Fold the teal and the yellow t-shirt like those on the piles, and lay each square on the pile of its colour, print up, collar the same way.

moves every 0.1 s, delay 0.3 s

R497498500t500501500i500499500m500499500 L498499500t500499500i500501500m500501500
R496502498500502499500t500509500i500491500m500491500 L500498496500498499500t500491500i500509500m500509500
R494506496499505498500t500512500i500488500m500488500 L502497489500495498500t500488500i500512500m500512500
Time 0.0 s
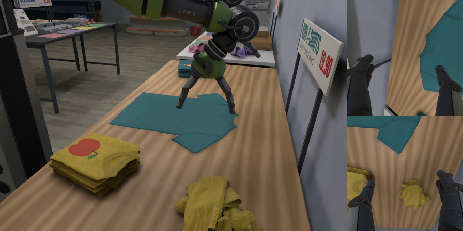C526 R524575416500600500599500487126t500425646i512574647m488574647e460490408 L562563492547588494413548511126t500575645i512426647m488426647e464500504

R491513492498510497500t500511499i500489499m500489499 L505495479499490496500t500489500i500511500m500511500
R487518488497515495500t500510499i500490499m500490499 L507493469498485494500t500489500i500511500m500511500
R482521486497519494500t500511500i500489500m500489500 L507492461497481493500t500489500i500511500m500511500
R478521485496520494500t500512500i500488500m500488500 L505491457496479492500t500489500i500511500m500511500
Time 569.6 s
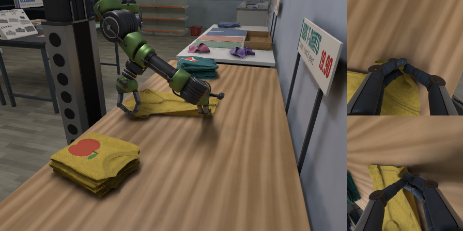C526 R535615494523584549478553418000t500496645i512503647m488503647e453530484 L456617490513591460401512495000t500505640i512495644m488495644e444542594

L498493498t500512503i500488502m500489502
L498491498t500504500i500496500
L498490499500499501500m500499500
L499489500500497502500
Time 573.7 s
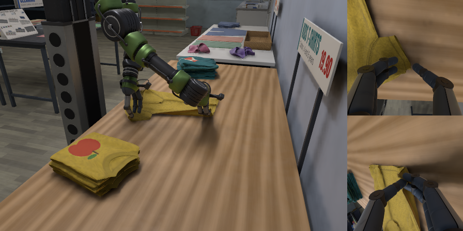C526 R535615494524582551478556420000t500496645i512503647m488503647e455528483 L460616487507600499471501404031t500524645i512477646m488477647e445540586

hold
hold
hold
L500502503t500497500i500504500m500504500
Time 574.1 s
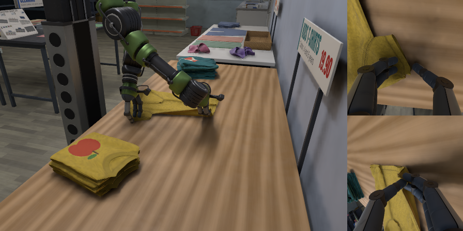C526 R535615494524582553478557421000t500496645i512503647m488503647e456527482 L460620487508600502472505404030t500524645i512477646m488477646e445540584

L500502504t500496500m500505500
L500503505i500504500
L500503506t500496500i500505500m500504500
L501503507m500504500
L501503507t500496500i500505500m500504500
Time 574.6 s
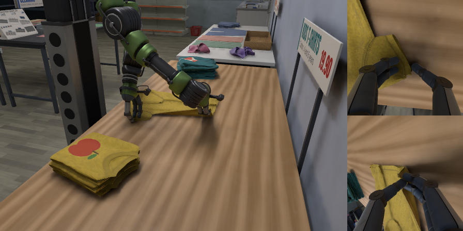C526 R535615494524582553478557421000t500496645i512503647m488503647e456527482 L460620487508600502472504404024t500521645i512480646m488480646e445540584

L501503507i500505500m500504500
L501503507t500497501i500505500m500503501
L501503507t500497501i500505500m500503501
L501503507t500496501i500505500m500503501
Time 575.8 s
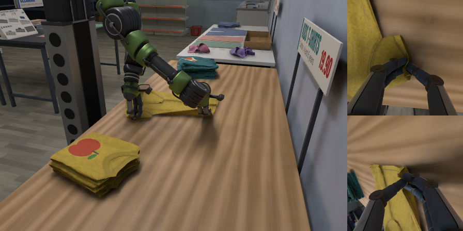C526 R535615494524582553478557421000t500496645i512503647m488503647e456527482 L461620490508600502472504404000t500509646i512496647m488493646e445541588

Lt500484492i500514494m500511495
Lt500473483i500523487m500521489
Lt500465476i500529482m500527484
hold
Lt500468477
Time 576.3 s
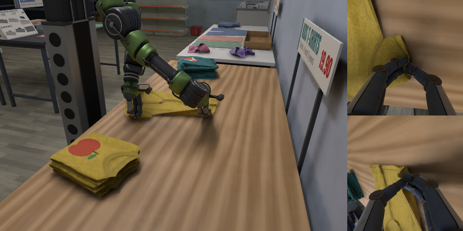C526 R535615494524582553478557421000t500496645i512503647m488503647e456527482 L461620490509600503471505404000t500507646i512498648m488495647e444541587

hold
L499501502
R499498501499500499500 L499495503498500501500
R499498502498500500500 L499487505495500501500
R500498503495500500500 L501477510492500502500
R500497505492501500500 L503469515490501502500
R500496506490501501500 L505466522489501502500
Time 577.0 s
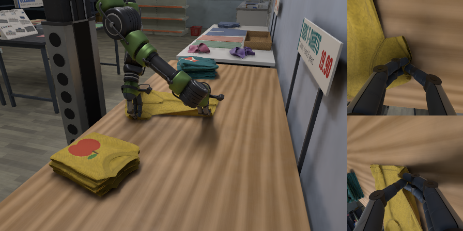C526 R535615494524582552479557421000t500496645i512503647m488503647e455528482 L461620491508600502471504404000t500505645i512498647m488496646e444541589

R500496507489501501500 L506467526489501502500
R501495507488502501500 L507471530489501502500t500469478
R501496508487502502500 L508475532489501502500
R501495508485502502500 L509480534490501502500
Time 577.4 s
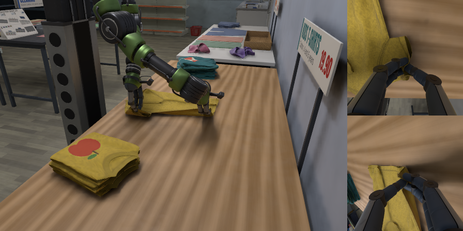C526 R535615495524586545478550416000t500496645i512503647m488503647e449533487 L462610495506599491471493405000t500505645i512498647m488496646e442543602

R501495510484501502500 L509483535491501502500
R501495511483501502500 L509487535492501502500
R502496512482502503500 L509489535492501501500
R502496511482502503500 L510492536491500501500
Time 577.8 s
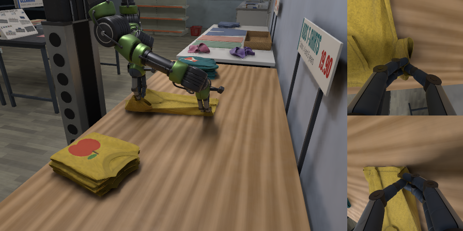C526 R536614497523592531475536410000t500496645i512503647m488503647e443536493 L465602505503598479470481407000t500505645i512498647m488496646e438544616

R502497511482502502500 L510494537491500501500
R502498511483502502500 L510498538491500502500
R501500511483502501500 L510500538491501502500
R501502510483502501500 L510504537491501502500
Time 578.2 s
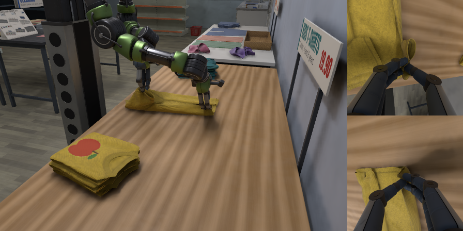C526 R536613500520597512473517405000t500495645i512503647m488503647e439538498 L468599516502595470470471409000t500505645i512498647m488496646e431542627

R501503510482501501500 L510506537491501501500
R502503510482501501500 L509510536491501501500
R502504510483502501500 L509514536490501501500
R502505509484502500500 L509518535489501502500
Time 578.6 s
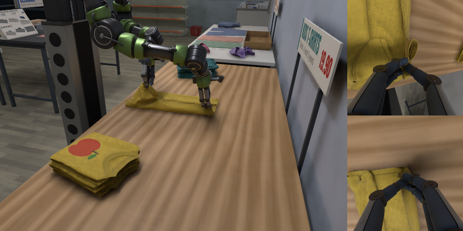C526 R537613503518598492471498404000t500495645i512503647m488502647e438539502 L472599529499592460470461413000t500505645i512498647m488496646e421540632

R501507508486502500500 L508523533488501502500
R501508508487501500500 L507528529487501502500
R501508507489501501500 L505530523487500502500
R501507505491500501500 L503528515488500502500
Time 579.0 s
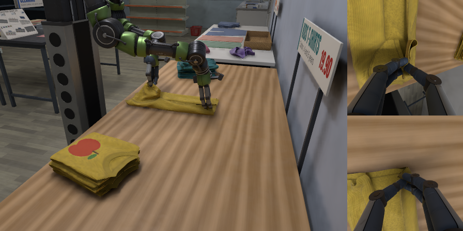C526 R538614506517595473469479407000t500495645i512503647m488502647e439539506 L475603540497586449469451418000t500504644i512499647m488496646e413539628

R500505503494500500500 L501522508491500501500
L500513503t500470479
L499506501
hold
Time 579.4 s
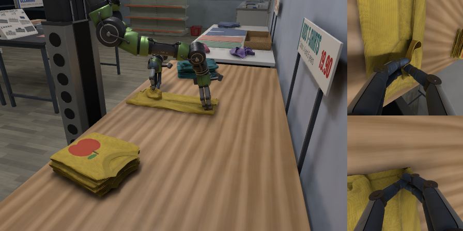C526 R538617507516591462469468411000t500495645i512502647m488502647e441538508 L476613547495578437470439427000t500504644i512499647m488496646e413540621

hold
hold
hold
hold
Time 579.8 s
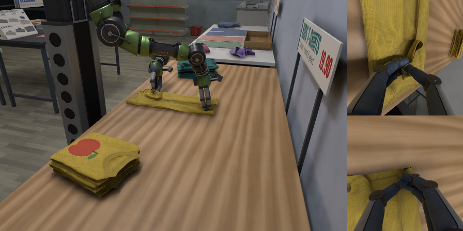C526 R538618508516590460468467411000t500495645i512502647m488502647e440538508 L477615548495576435470437429000t500504644i512499647m488496646e414540620

hold
L499500499
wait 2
L499500500
L499500500499500500500
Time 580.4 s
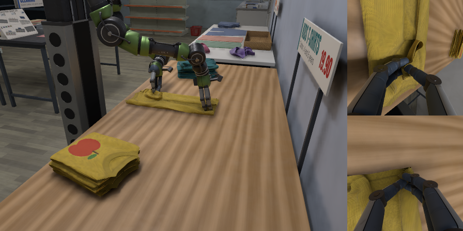C526 R538618508516590460468467411000t500495645i512502647m488502647e440538508 L477615547495576435470437428000t500504644i512499647m488496646e414540620

hold
hold
hold
hold
hold
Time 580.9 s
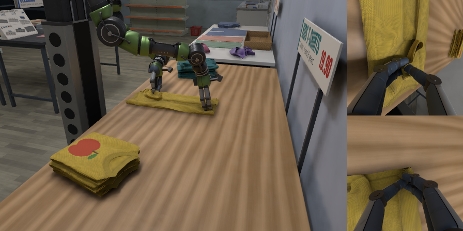C526 R538618508516590460468467411000t500495645i512502647m488502647e440538508 L476615547494575435470436429000t500504644i512499647m488496646e414540620

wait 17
L500500502499501501500
L501500503497501501500
L501500505494501502500
L502501506492500502500
L502501508491500502500
L503501508491500502500
L502500507492501502500
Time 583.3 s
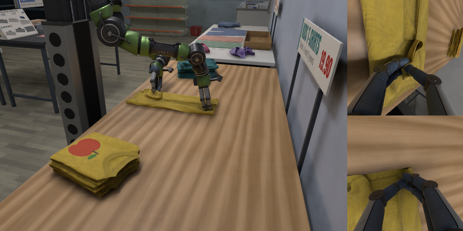C526 R538618508516590460468467411000t500495645i512502647m488502647e440538508 L477615548493573432471433432000t500504644i512499647m488495646e416541618

L501500506494501502500
hold
hold
L500500500499500500500
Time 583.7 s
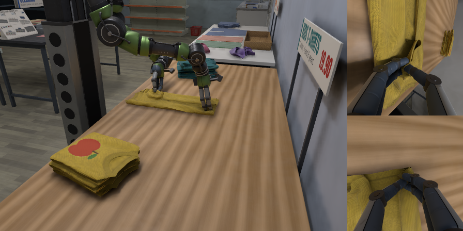C526 R538618508516590460468467411000t500495645i512502647m488502647e440538508 L478615551491565425472426439000t500504644i512499647m488495646e419542615

hold
hold
hold
hold
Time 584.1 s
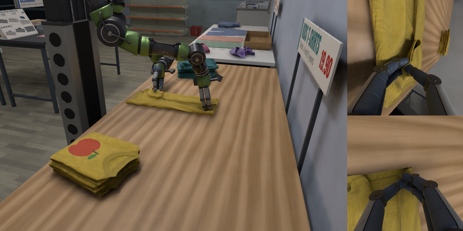C526 R538618508516590460468467411000t500495645i512502647m488502647e440538508 L478615551490563423473424441000t500504644i512499647m488495646e420542614

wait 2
L499500503
L500500505
L502500507
L502500507
hold
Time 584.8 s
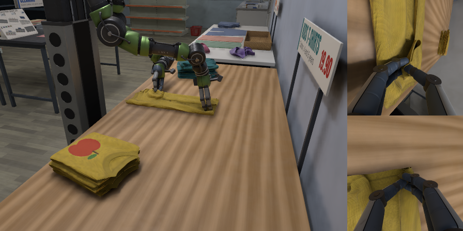C526 R538618508516590460468467411000t500495645i512502647m488502647e440538508 L478616552490563423473424441000t500504644i512499647m488495646e420542614

L500500503
hold
hold
hold
